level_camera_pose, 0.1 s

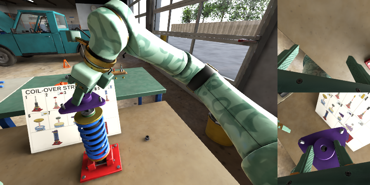R -164 174 288, -55 82 16, 22 -4 97, 46. L -395 379 85, 0 100 1, 60 0 80, 110. Base. Head -33 30. Camera 516, 0 49 87, 100 0 0
R459543322445582516522496597046 L401595271500600501560500580110 B500500500 E500500

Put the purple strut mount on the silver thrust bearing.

R459544323445582516522496597037 L401595272
